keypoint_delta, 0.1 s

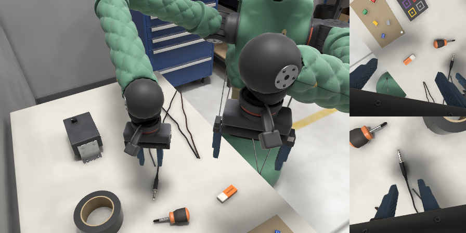R -75 543 460, 0 100 1, -100 0 8, 38. L 136 399 345, 0 100 0, -96 0 28, 110. Camera 640, -1 65 76, 100 2 0

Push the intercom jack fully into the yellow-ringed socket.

R506510487502500499502501498 L501499501499500499499501499
